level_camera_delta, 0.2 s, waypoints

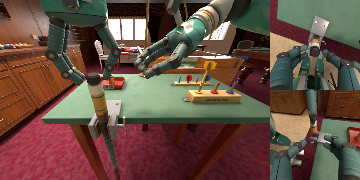R 27 65 224, -79 57 -21, -26 0 96, 47, tips 0 -33 145, 12 32 146, -12 32 146. L -91 66 186, 0 100 -2, 96 1 29, 38, tips 0 28 145, 12 -27 146, -12 -27 147. Base. Head -8 30. Camera 231, 0 49 87, 100 0 0

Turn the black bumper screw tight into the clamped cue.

R500501500500500500501t500500500i500500500m500500500 L500501500500446501499t500501500i500500500m500500500 B500500500
